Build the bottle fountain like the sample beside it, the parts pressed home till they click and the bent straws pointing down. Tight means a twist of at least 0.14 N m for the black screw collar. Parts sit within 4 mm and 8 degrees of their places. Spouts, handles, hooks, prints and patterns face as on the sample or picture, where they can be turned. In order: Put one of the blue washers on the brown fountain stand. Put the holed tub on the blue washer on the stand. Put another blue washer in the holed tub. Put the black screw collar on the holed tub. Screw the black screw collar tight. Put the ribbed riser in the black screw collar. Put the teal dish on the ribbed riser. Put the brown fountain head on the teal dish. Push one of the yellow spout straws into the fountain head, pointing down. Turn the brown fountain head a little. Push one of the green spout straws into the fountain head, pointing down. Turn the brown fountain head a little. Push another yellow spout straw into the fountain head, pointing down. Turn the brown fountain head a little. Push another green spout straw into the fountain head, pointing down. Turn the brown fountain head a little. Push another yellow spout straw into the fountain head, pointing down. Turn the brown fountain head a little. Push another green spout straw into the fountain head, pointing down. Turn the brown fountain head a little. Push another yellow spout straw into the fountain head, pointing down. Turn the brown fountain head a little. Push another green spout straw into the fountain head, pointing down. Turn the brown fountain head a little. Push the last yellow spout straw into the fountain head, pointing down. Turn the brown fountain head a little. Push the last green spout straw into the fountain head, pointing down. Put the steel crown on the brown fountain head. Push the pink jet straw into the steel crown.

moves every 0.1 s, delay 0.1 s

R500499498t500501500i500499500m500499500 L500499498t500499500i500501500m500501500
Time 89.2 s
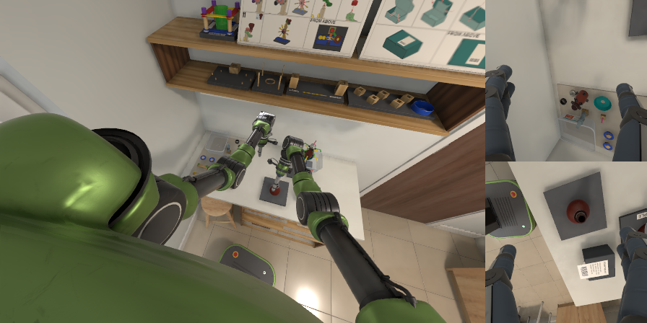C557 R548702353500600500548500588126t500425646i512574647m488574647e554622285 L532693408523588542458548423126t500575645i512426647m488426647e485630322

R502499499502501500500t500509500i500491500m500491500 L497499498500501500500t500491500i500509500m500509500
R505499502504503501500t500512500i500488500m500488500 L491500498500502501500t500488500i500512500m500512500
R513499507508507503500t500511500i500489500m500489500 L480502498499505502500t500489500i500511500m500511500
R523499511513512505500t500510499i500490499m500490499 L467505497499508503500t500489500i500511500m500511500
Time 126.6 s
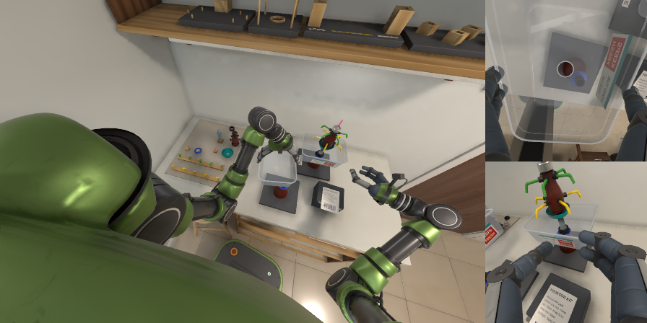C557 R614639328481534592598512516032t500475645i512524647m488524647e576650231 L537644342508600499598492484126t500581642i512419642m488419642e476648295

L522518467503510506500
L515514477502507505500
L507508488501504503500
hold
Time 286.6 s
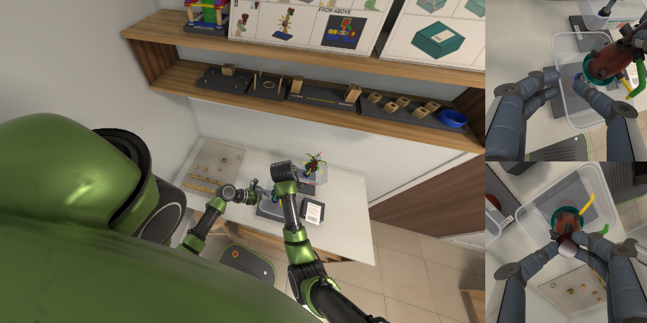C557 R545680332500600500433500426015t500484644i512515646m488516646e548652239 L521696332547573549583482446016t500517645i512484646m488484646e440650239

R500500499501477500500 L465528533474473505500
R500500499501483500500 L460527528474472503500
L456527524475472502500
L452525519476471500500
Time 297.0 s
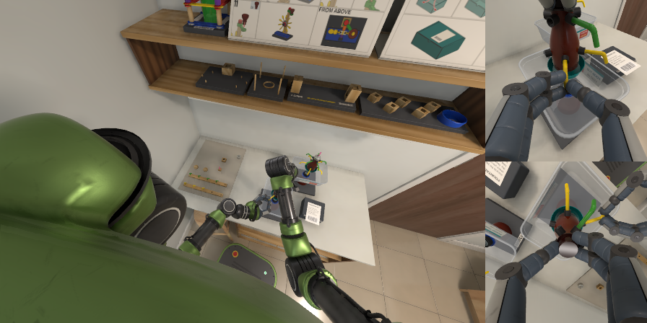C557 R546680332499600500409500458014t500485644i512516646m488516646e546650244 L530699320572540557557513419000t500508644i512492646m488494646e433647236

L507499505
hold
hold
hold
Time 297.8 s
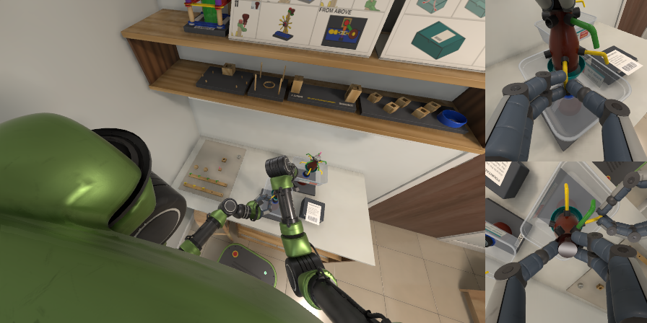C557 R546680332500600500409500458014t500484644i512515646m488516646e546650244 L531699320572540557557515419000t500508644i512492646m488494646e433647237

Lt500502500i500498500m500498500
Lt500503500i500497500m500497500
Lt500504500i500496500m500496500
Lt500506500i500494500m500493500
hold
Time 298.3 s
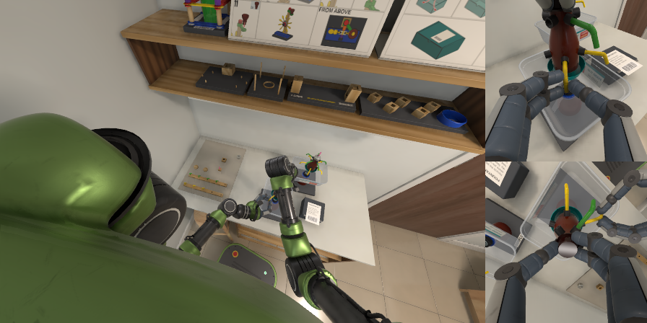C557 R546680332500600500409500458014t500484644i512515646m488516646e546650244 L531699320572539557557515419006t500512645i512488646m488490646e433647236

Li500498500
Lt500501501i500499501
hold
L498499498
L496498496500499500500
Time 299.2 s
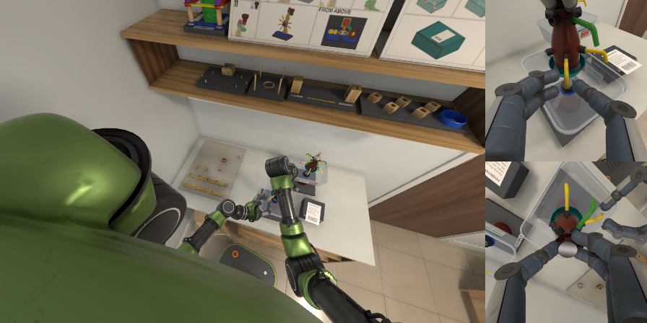C557 R546680332500600500409500458014t500484644i512515646m488516646e546650244 L529698319570541558558513420015t500517646i512484647m488484646e432646234

R500501499500480499500 L486500514480481503500
R501501499500478500500 L486504526477477503500
R501501500501477500500 L486508538476474502500
R501501500501477500500 L485511545476473502500
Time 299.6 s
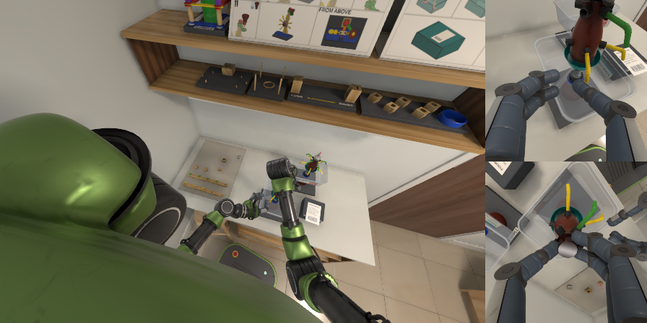C557 R546680332500600500418500442014t500484644i512515646m488516646e547651242 L524699322558555560572500431015t500517646i512484647m488484646e432645233

R500501500500477499500 L482513549477472502500
R500501499500477499500 L478516549477471501500
R500501500500476499500 L474518547477471500500
R501501500501477500500 L470519544477471499500
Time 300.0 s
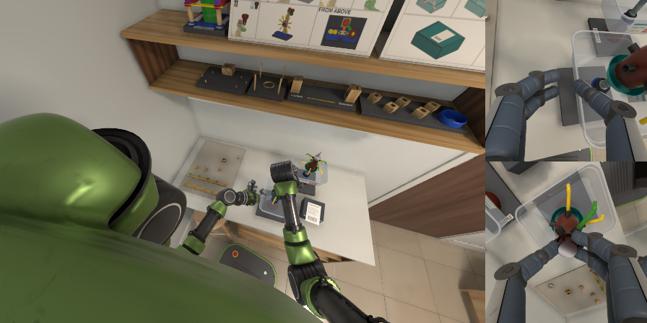C557 R545680332500600500435500424014t500484644i512515646m488516646e548652239 L517703338538572558589486457015t500517646i512484647m488484646e440650239

R501501499501483500500t500520491i500482492 L466520540476471498500
L462521536476471497500
L458521532477471496500
L455521529478471496500
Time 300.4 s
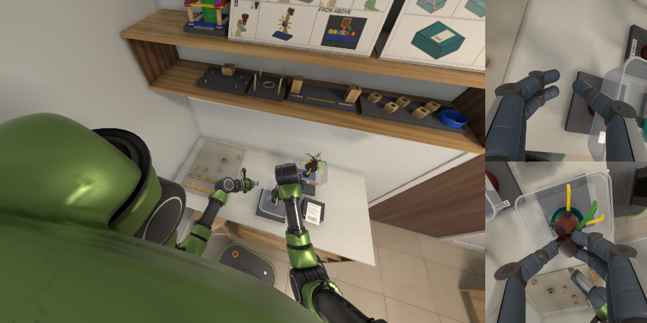C557 R545680332500600500452500412014t500484644i512515646m488516646e549653236 L507710351523586546597477493015t500517646i512484647m488484646e448653247

L452521525478471495500
L449521522478471494500
L446521519479471493500
L445520517480470492500
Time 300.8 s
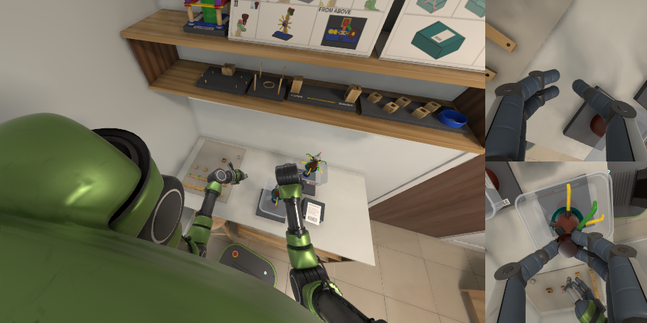C557 R545680332500600500453500412014t500484644i512515646m488516646e549653236 L491718360516594529592475530015t500517646i512484647m488484646e453654254

L443519516482470492500
L442518515483469492500
L443517513483469491500
L445517511483469491500
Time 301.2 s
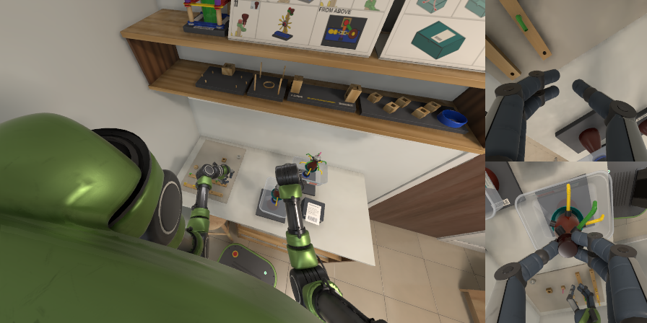C557 R545680332500600500453500412014t500484644i512515646m488516646e549653236 L473724365519597514573477564015t500517646i512484647m488484646e455655262

L452516510484470491500
L460517508484472491500
L473517505486477492500
L484517502489483493500
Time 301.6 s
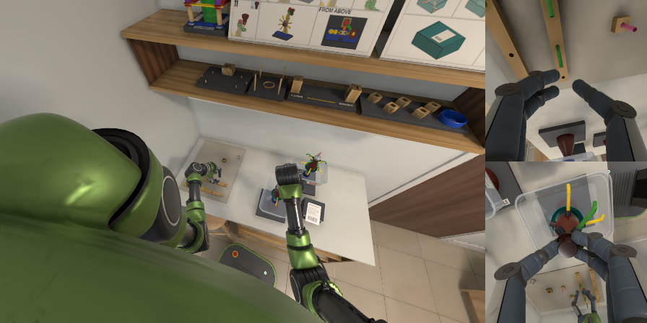C557 R546680332500600500453500412014t500484644i512515646m488516646e549653236 L457730369527596503545485588015t500517646i512484647m488484646e454655271

L493514500493489496500
L498510499
L501505499
hold
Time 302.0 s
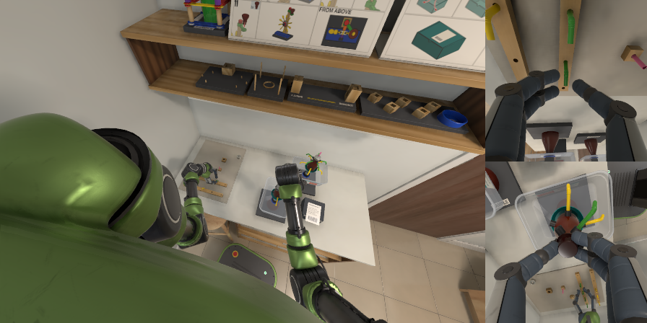C557 R546680332500600500453500412014t500484644i512515646m488516646e549653236 L453735369533594498530492595015t500517646i512484647m488484646e453655276

hold
hold
L503503499500498500500
L505507498500496500500
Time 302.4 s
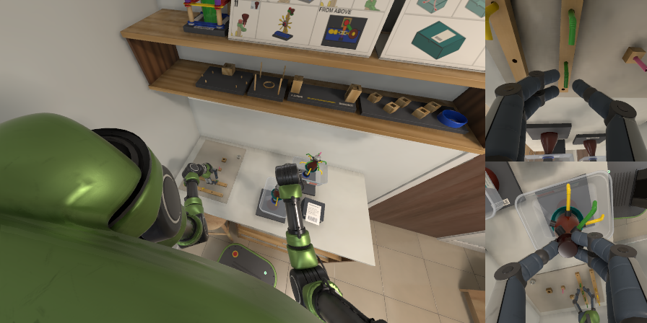C557 R546680332500600500453500412014t500484644i512515646m488516646e549653236 L453736369533594498529492595015t500517646i512484647m488484646e452655276

L505509498
L504507499
L502504499
hold
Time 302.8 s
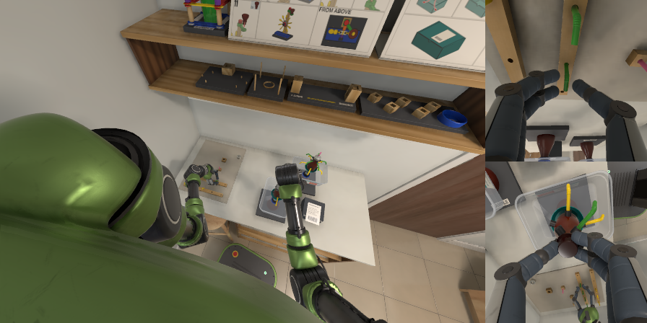C557 R545680332500600500453500412014t500484644i512515646m488516646e549653236 L454739369533594498526492596015t500517646i512484647m488484646e453655276

hold
Lt500495500i500505500m500503501
Lt500494500i500506500m500504501
Lt500494500m500505500
Lt500494500i500506500m500506500
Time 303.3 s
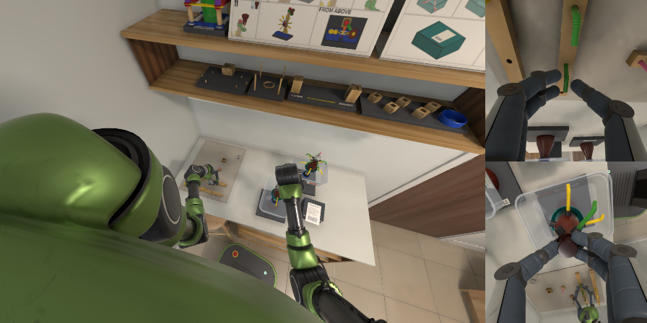C557 R546680332500600500453500412014t500484644i512515646m488516646e549653236 L455739369533594499526492596010t500513646i512487647m488486647e453655276

Lt500494500i500506500m500506500
Lt500499500i500506500m500506500
Lt500496498i500503498m500503498
Lt500493496i500505497m500504497
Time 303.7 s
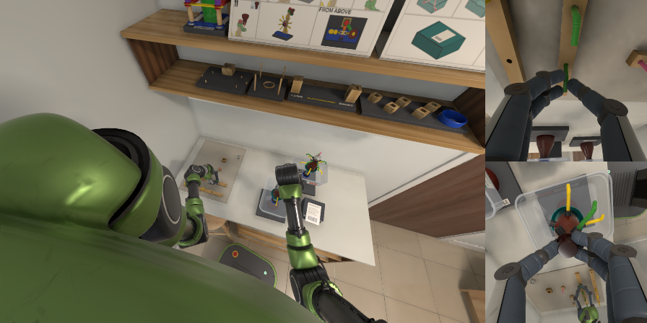C557 R546680332500600500453500412014t500484644i512515646m488516646e549653236 L454739369533594499526492596002t500510647i512491648m488490648e453655276

Lt500489494i500506496m500505496
Lt500490495m500506497
Lt500491496
L501499499t500492497
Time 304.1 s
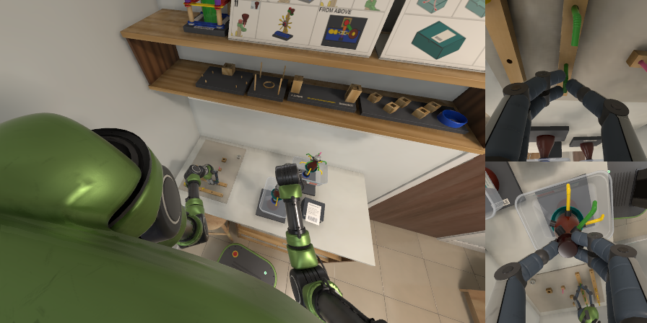C557 R546680332500600500453500412014t500484644i512515646m488516646e549653236 L455739369533594499526492596001t500508645i512490647m488490646e453655276

Li500508497
hold
hold
R501500499500500500500
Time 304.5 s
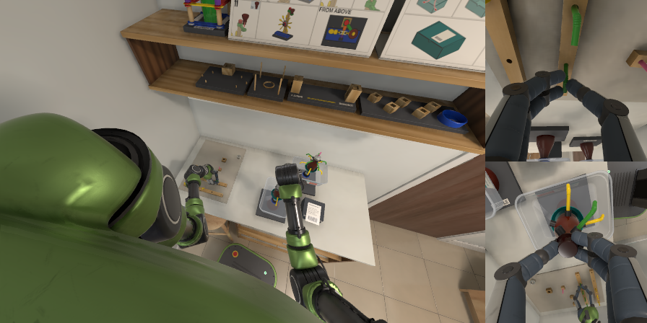C557 R546680332500600500453500412014t500484644i512515646m488516646e549653236 L455739369533594499526492596001t500508645i512491647m488490646e453655276

hold
hold
hold
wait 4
Rt500514495i500487495m500487496 L500496499
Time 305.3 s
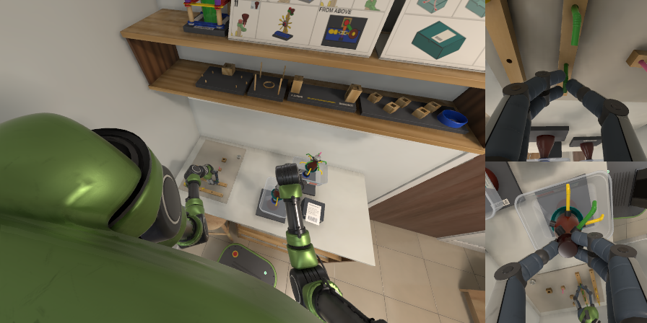C557 R546680332500600500453500412014t500484644i512515646m488516646e549653236 L455739369533594499526492596001t500508645i512491647m488490646e453655276

Rt500504499i500496499m500496499 L500493499
Rt500499500i500501500m500501500 L501489499
R501500499500501499500t500498500i500502500m500502500 L501486498
R501500499500507499500t500497500i500503500m500503500 L501484498
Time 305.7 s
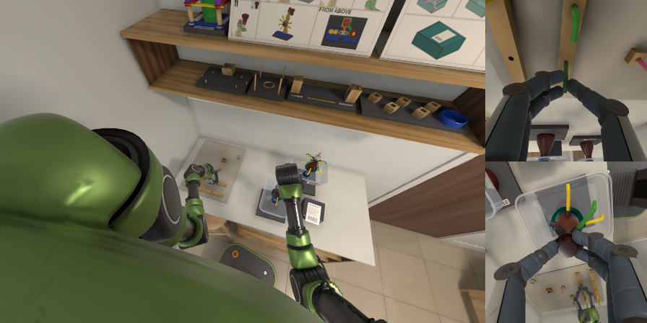C557 R546679332500600500453500412017t500482645i512517646m488517646e549653236 L455737369533594499526492596001t500508645i512491647m488490646e453655275

R500499499500514500500t500496500i500503500m500504500 L502482498501502501500
R500499499501519500500i500503500 L506477497504506503500
R500499499501522500500t500499500 L513472496506511505500
R501499498500522500500t500499500i500502500m500502500 L523469493509518508500
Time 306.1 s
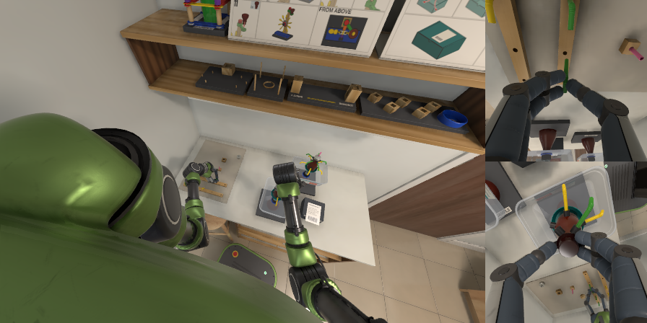C557 R546679332500600500440500420025t500479645i512520646m488521646e548652237 L456731368531595500529491595001t500508645i512491647m488490646e454655272

R501499498500523500500t500499500i500502500 L533469491512523511500
R501499498500523500500t500498500 L544472488514528512500
R500499498500523500500 L552476486515530512500
R500499498500522500500i500501500 L557479485517531512500
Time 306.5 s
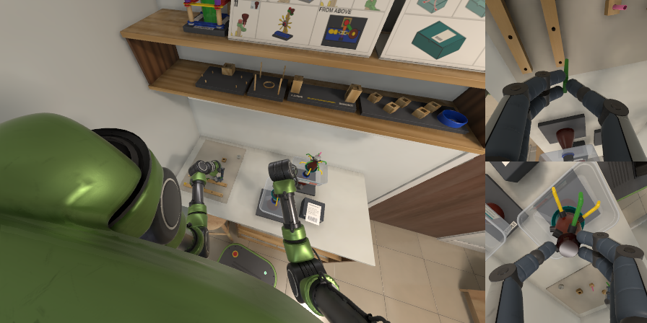C557 R546679332500600500421500438028t500477645i512522646m488522647e547651240 L466721366520598506554484583001t500508645i512491647m488490646e455655265

R500499499500521500500t500503500i500496500m500496500 L560482482518531511500
R500499499500515500500i500495500m500495500 L560483480519531510500
Rt500504500 L559482478520531508500
Rt500504501i500495500m500495500 L556482475521530507500
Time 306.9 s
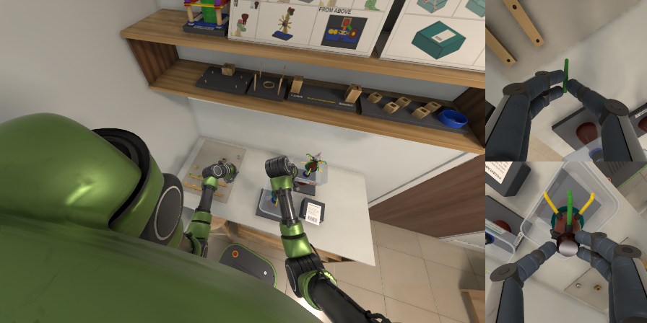C557 R546679332500600500410500456023t500479645i512519647m488519647e546650243 L485716361511597520581480555001t500508645i512491647m488490646e454655256

R501499498500501500500t500504501i500495500m500495500 L553481472523530506500
Rt500504500i500501500m500499500 L549480469524529504500
R501500499t500504499i500497499m500497499 L545479466524529503500
Rt500512494i500490496m500490496 L540478463524529502500
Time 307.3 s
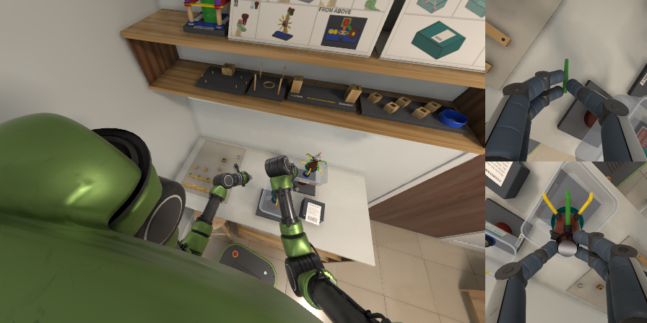C557 R546679332500600500409500458018t500482646i512518647m488517647e546650244 L502709353514591540595477519001t500508645i512491647m488490646e449653248

R500502499t500520490i500482493m500483493 L536477460525529501500
Rt500521489i500481492m500481492 L532475457525529499500
Rt500520490 L528474455525529498500
L524474453524529498500
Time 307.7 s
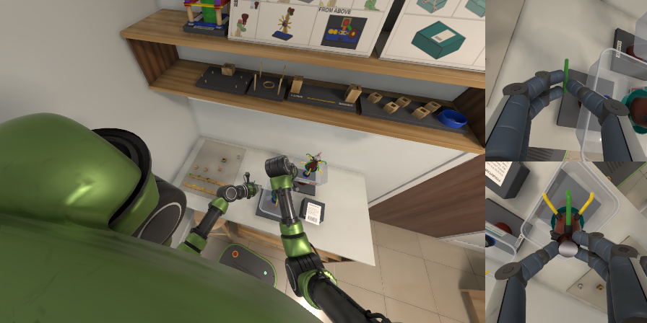C557 R546680332500600500409500458014t500485644i512516646m488516646e546650244 L514702341529577556596478481001t500508645i512491647m488490646e440650239

L521474453525529497500
L518475455525529496500
L517476458525528495500
L516479466524527495500
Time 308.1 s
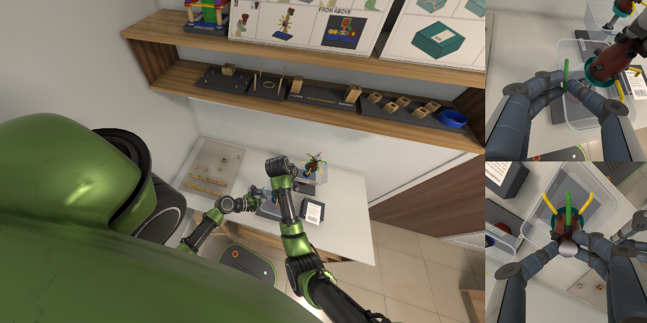C557 R546680332500600500409500458014t500485644i512516646m488516646e546650244 L521693326550560563583486447001t500508645i512491647m488490646e431645232

L516482474524526495500
L515488484520522495500
L514492493516517496500
L512496500510511497500
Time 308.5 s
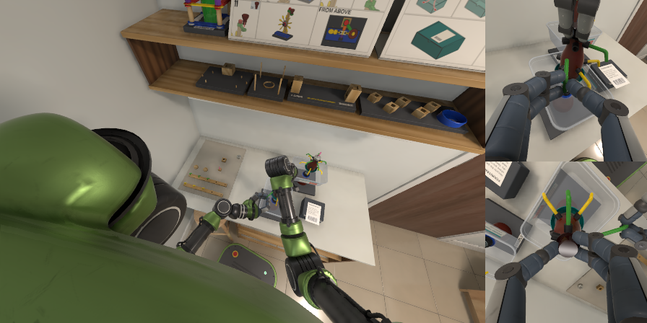C557 R546680332500600500409500458014t500485644i512516646m488516646e546650244 L527687318570541559565498424001t500508645i512491647m488490646e430643229

L509498502506506499500
L506499502
hold
hold
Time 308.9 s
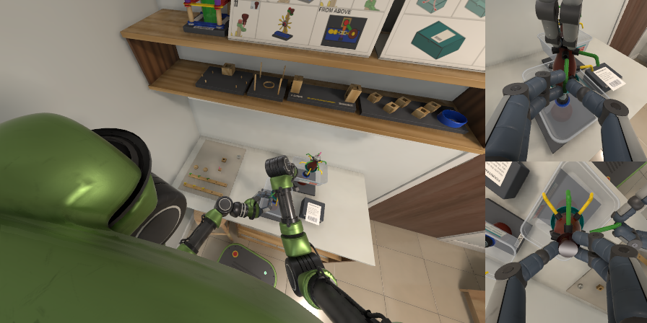C557 R546680332500600500409500458014t500485644i512516646m488516646e546650244 L530687319575536556560502420001t500508645i512491647m488490646e432645231

hold
L501500501500499500500
L502500503499499500500
L503500503
L504500503
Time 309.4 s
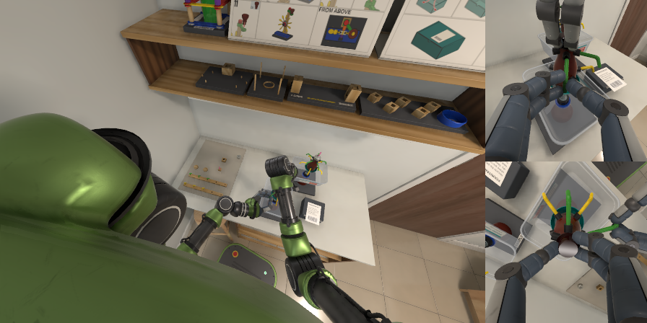C557 R546680332500600500409500458014t500485644i512516646m488516646e546650244 L530687320574536557560502420001t500508645i512491647m488490646e432646232

L505499502500499500500
L505499502
L503499501
hold
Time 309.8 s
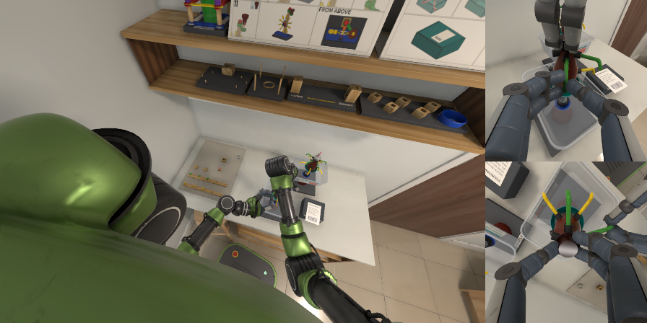C557 R546680332500600500409500458014t500485644i512516646m488516646e546650244 L532687321574536557561502421001t500508645i512491647m488490646e432646233

hold
hold
L502499500t500489495i500512495m500511496
L503499501t500485493i500514493m500513494
L505500503501500501500i500515493m500513494
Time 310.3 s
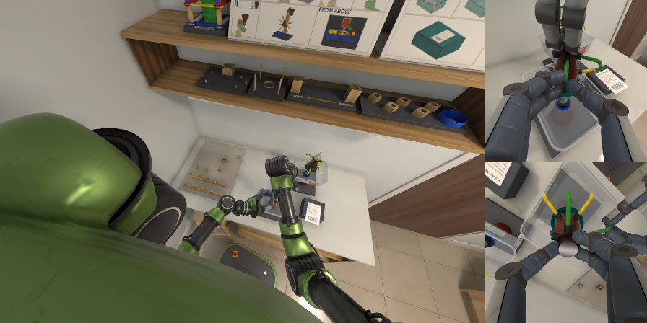C557 R546680332500600500409500458014t500485644i512516646m488516646e546650244 L532687321574536557561502421000t500508645i512491647m488491646e433646234

L506500504
L507500504501500501500i500514494
L506499504
L506499504
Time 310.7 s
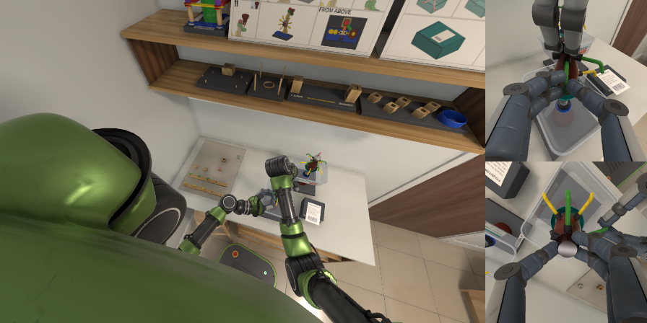C557 R546680332500600500409500458015t500484644i512515646m488515646e546650244 L533687322573536558561503421000t500508645i512492646m488491646e433647236

hold
L504499502501500500500
hold
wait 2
L501500500
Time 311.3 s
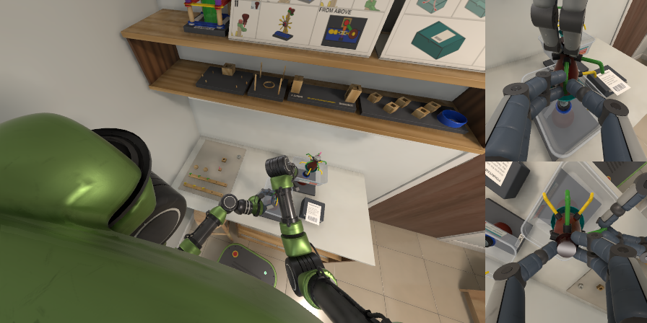C557 R546680332500600500409500458015t500483644i512515646m488515646e546650244 L534687323573536558561504421000t500508645i512492646m488491646e433647236

L499500499t500488495i500510496m500509497
Lt500496499i500504499m500503499
L500500499t500501500i500499500m500499500
Lt500502500i500498500m500498500
Lt500503499i500497499m500497499
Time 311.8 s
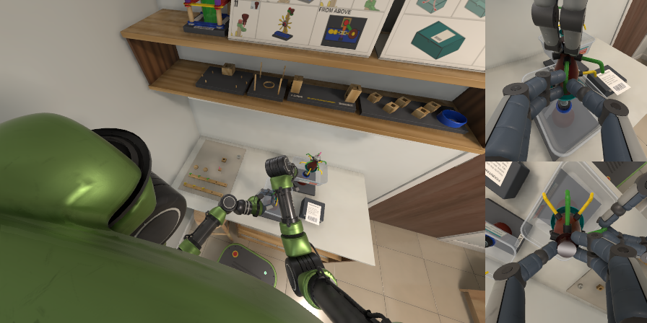C557 R546680332500600500409500458015t500483644i512515646m488515646e546650244 L533687322573536558561504421001t500509646i512490647m488490646e433647235

Lt500504500i500496500m500496500
Lt500507500i500494500m500495500
Li500496500
Li500498500
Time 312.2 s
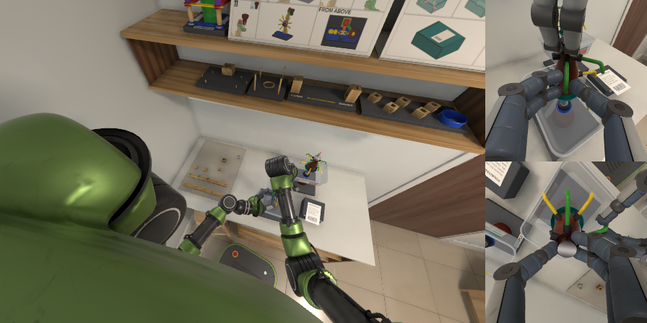C557 R546680332500600500409500458015t500483644i512515646m488515646e546650244 L533687322573536558561504421010t500514645i512486646m488487646e433647236

Lt500501500
hold
L498499497
L495498495
L491497492497499501500
